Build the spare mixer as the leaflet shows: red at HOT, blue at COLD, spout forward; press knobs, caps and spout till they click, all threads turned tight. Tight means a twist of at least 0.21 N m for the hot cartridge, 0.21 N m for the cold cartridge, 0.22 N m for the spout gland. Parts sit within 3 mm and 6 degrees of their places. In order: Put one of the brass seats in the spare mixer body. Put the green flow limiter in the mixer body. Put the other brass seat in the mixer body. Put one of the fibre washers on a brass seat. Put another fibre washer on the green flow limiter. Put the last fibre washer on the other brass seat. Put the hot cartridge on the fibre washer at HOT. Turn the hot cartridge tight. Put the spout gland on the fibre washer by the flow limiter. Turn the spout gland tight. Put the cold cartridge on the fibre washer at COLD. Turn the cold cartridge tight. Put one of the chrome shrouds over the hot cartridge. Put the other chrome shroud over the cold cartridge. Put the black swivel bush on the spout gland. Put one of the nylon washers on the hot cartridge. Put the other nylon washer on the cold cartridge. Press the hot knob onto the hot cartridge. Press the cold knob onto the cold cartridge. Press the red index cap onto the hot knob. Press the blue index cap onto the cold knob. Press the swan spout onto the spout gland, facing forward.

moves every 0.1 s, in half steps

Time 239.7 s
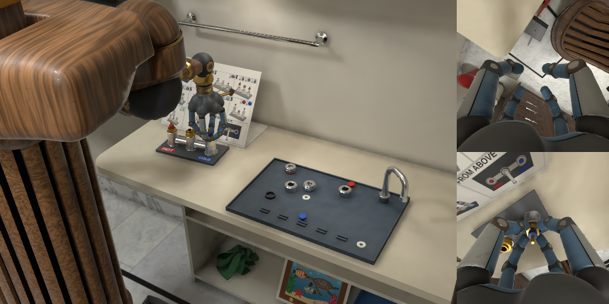C533 R467744659500600500475500403026t500477678i525499679m500522678r476499679e409655573 L367699617500600500578500437060t500540679i539500679m500460679r460500679e265638603

Rt500498499i501500499m500502499
Rt500496500i503500500m500504500r496500500
Rt500497500i503500500
R502498499500496500500t500499500m500502500
R502498499500474500500t500499500i501500500m500503500
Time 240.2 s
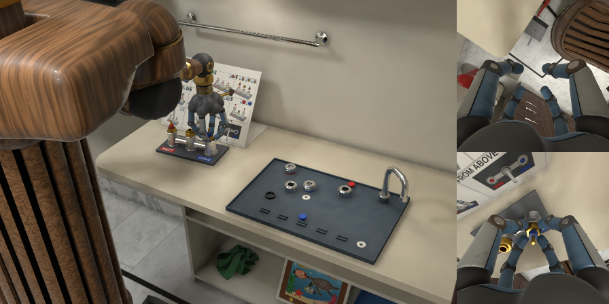C533 R467744659500600500479500402033t500473678i528499678m500526678r472499679e409656573 L367699617500600500578500437060t500540679i539500679m500460679r460500679e265638603

R500498497500448500500t500499501
R502498496500426500500t500498501m500502501e507510499
R500498497500412500500
R502498499500406500500
R502498496500404500500
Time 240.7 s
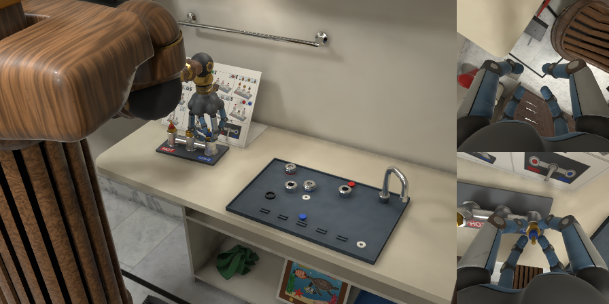C533 R467744659501600500553499415038t500471679i528499678m500529679r472499679e410660572 L367699617500600500578500437060t500540679i539500679m500460679r460500679e265638604

R502498496501404502500
R500498497501404502500i501501501e513516497
R502498499500404500500
R500498497500404500500
R502500496498404501500
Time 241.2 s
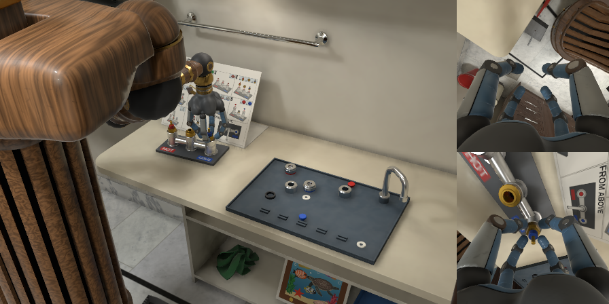C533 R467744659501600500600499491038t500471679i530500679m500529679r472499679e413666569 L367699617500600500578500437060t500540679i539500679m500460679r460500679e265638603

R502498499500404500500e517516499
R500500497501402502500m500501500
R500498497501400502500
R502500496500400500500e520520496
R503498497500400500500
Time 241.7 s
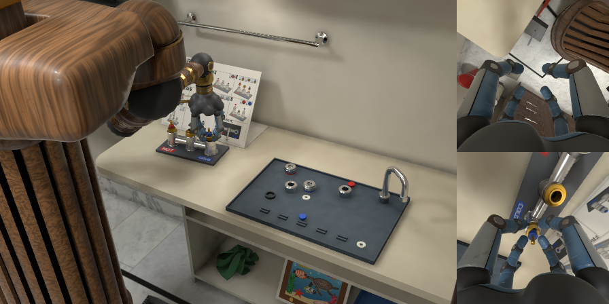C533 R467744659500600500565499576039t500471679i530500679m500529679r471499679e416672567 L367699617500600500578500437060t500540679i539500679m500460679r460500679e265638603

R500498497498400501500
R500498497500400500500
R500500497500400500500e522518495
R503498497500398500500
R500498497501398502500
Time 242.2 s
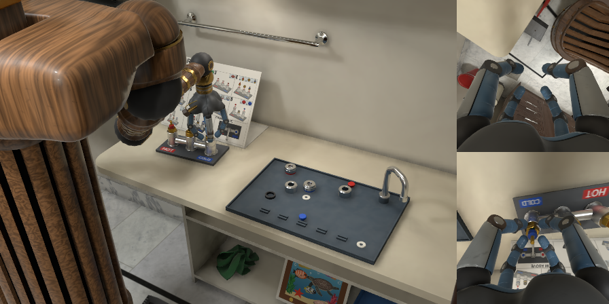C533 R467744659501600500475500597039t500471679i530500679m500529679r471499679e422679564 L367699617500600500578500437060t500540679i539500679m500460679r460500679e265638603

R502500496500400500500e526516497
R503498497500400500500
R500498497498400501500
R500498497498400501500e524512498
R500498497501398502500
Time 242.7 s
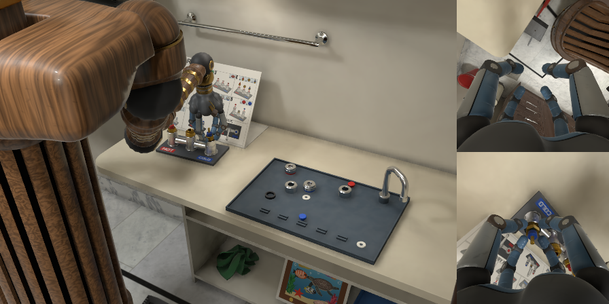C533 R467744659500600500406500534039t500471679i530500679m500529679r471499679e429684562 L367699617500600500578500437060t500540679i539500679m500460679r460500679e265638603

R502498499501398502500
R502498496500400500500e527512499
R502498496500400500500
R500498497501400502500
R502500496501412502500e524506498
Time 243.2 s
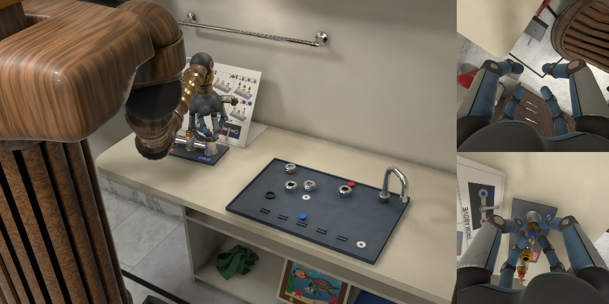C533 R467744659501600500418500443039t500471679i530500679m500529679r471499679e436689560 L367699617500600500578500437060t500540679i539500679m500460679r460500679e265638603

R500498497501432502500
R502498499500456500500
R500500497500482500500
R500498497
hold
hold
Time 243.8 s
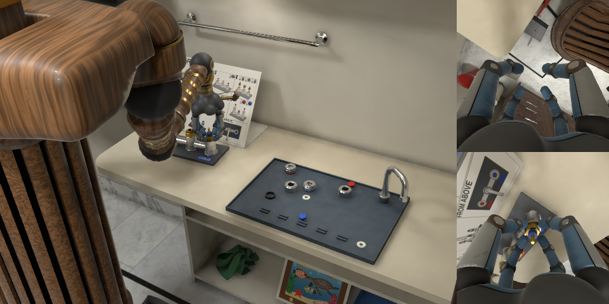C533 R467744659500600500436500423039t500471679i530500679m500529679r471499679e438690559 L367699617500600500578500437060t500540679i539500679m500460679r460500679e265638603

Rt500505500i494500500m500495500r505501500
hold
Rt500505500i494500499m500495500r505500500
Rt500501500i494500499m500495500r505500500
Rt500499500i494500500m500495500r505500500
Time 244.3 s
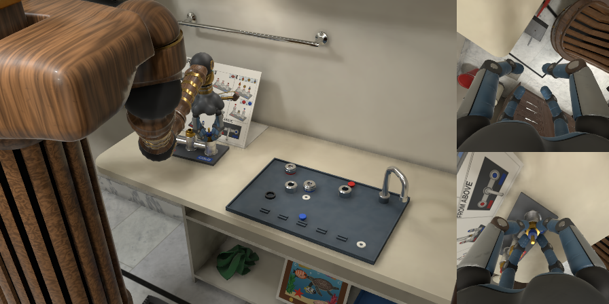C533 R467744659500600500436500423029t500475679i523500679m500524679r477500679e438690559 L367699617500600500578500437060t500540679i539500679m500460679r460500679e265638603

Ri500499500m500499500r502500500
Rt500509496i490500494m500489494r510500494
Rt500517492i479500487m500479487r521500487
Rt500521489i471500482m499471482r528500482
Rm499472483
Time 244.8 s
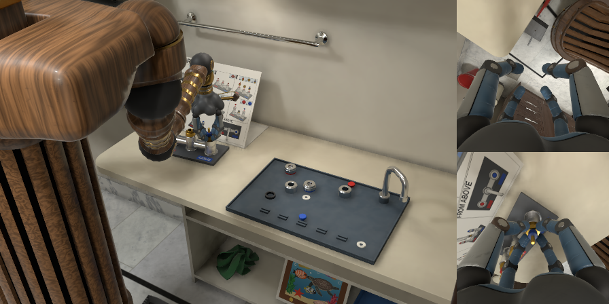C533 R467744659500600500436500423024t500478678i521501678m501521678r479499678e438690559 L367699617500600500578500437060t500540679i539500679m500460679r460500679e265638603

R500496497500514500500m499473483r527501483
R500496497500538500500i473498483
R500496497501564502500e482488509
R500496497500588500500
R500496497500600500500
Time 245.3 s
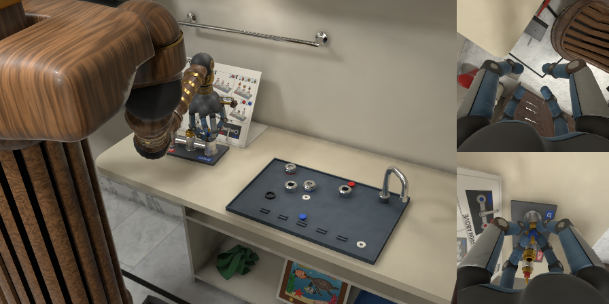C533 R467744659500600500405500469024t500478678i521501678m500521678r479499678e435688560 L367699617500600500578500437060t500540679i539500679m500460679r460500679e265638603

R500496497500602500500e474478513
R500496497500602500500
R500496497500602500500
R500496497500602500500e476476515
R500496497500602500500r527502483
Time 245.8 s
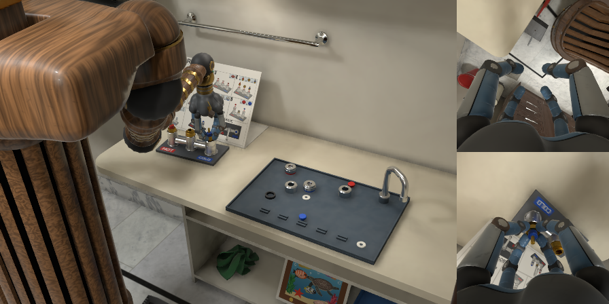C533 R467744659500600500421500562024t500478678i521501678m500521678r479499678e428684562 L367699617500600500578500437060t500540679i539500679m500460679r460500679e265638603

R500496497500602500500
R500496497500602500500e477474513
R500496497500602500500
R499496496500602500500
R500496497500602500500e482472512
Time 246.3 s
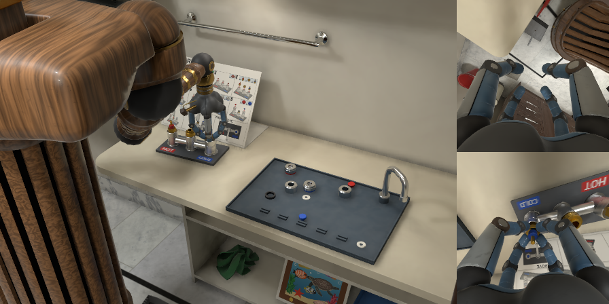C533 R467744659500600500507500600024t500478678i521501678m500522678r479500678e421678565 L367699617500600500578500437060t500540679i539500679m500460679r460500679e265638604

R500496497500602500500
R500496497500602500500t500519489i473497483r527503483
R500496497500600500500e484472513
R500496497500598500500
R500496497502598499500
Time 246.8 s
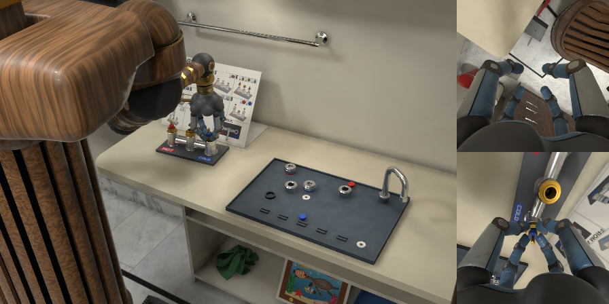C533 R467744659500600500586500551024t500478678i521501678m501522678r479500678e416671567 L367699617500600500578500437060t500540679i539500679m500460679r460500679e265638603

R500496497502598499500e487474513
R500496497500596500500
R500496497500596500500
R500496497500598500500e492474512
R500496497500598500500
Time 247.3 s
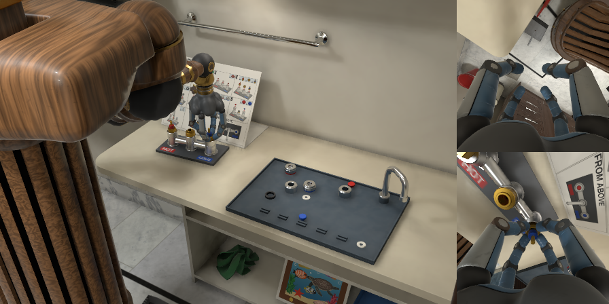C533 R467744659500600500592500462024t500478678i521501678m501522678r479500678e412665570 L367699617500600500578500437060t500540679i539500679m500460679r460500679e265638604

R500496497500598500500
R500496497502598499500i473496483r526504483e496478511
R500496497502596499500
R500496497500596500500
R500496497500598500500e500474516
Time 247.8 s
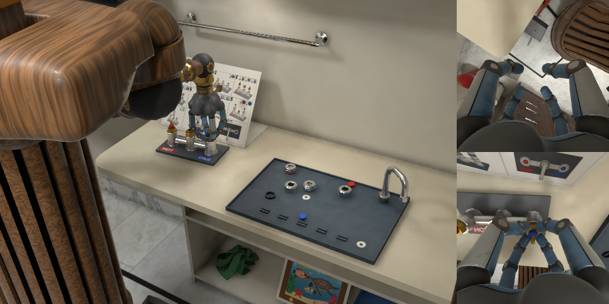C533 R467745659500600500525500403024t500478678i521501678m501522678r479500678e410659572 L367699617500600500578500437060t500540679i539500679m500460679r460500679e265638603

R502496499500596500500e496456521
R500496497500582500500e498456520
R500496497500562500500
R500496497500536500500
hold
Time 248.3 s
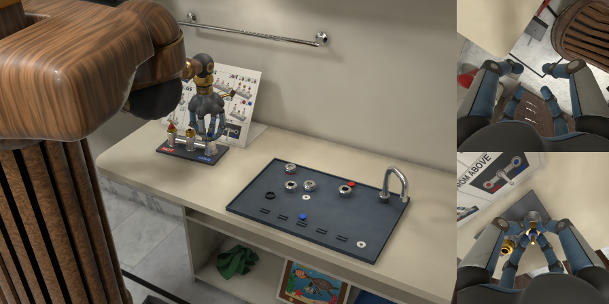C533 R467745659500600500467500406024t500478678i521501678m501522678r480500678e408652575 L367699617500600500578500437060t500540679i539500679m500460679r460500679e265638604

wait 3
Rm497473483r526504484
R500494497
hold
hold
Rt500512494i483498491m498483491r516503492
Rt500502499i497500499m500497499r503500499
Rt500499500i501500500m500501500r499500500
Rt500499499i501500499r499500499
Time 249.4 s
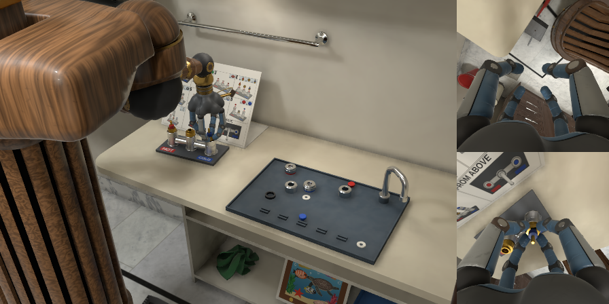C533 R467744659500600500468500405028t500476679i523501679m501523679r478500679e408652574 L367699617500600500578500437060t500540679i539500679m500460679r460500679e265638603

Rt500499499i501500499m500501499r498500499
Rt500498499i501500499m500502499r498500499
Rt500496500i505499500m499505500r495500500
Rt500496501i505499500r495500501
Rt500498501
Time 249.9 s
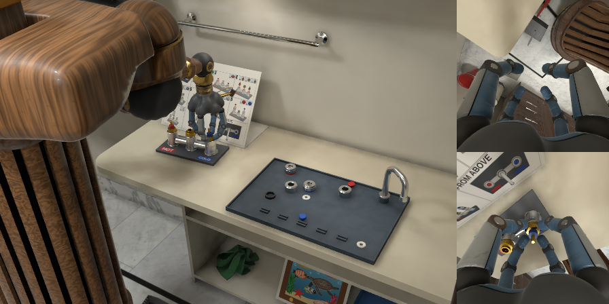C533 R467744659500600500468500405036t500472678i528500678m501528679r473500678e408652575 L367699617500600500578500437060t500540679i539500679m500460679r460500679e265638603

hold
R502498496500490500500
R502498496500466500500r499500500
R503498497500440500500
R502498499500418500500e520548486
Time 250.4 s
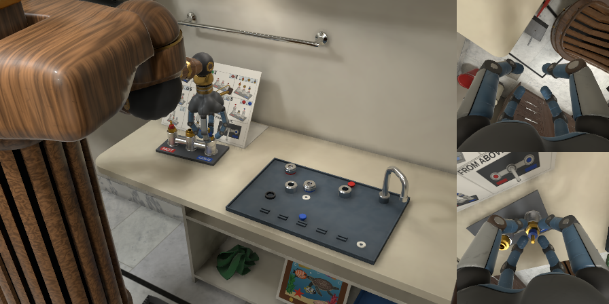C533 R467744659500600500492500400038t500471679i529500678m500529679r471500679e409653574 L367699617500600500578500437060t500540679i539500679m500460679r460500679e265638604

R500500497500406500500
R501502494500402500500
R500498497501402502500
R500500497500402500500
R500500497500402500500
